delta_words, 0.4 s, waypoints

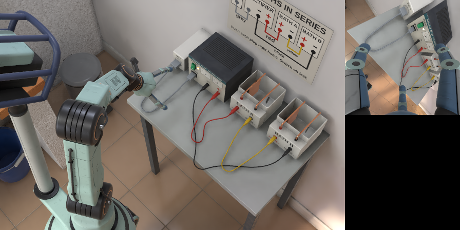R -113 1335 906, 41 82 40, 90 -29 -33, 142, tips 0 -83 147, 71 41 146, -71 41 147. Base. Camera 2391, -4 86 51, 100 4 0

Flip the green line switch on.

done
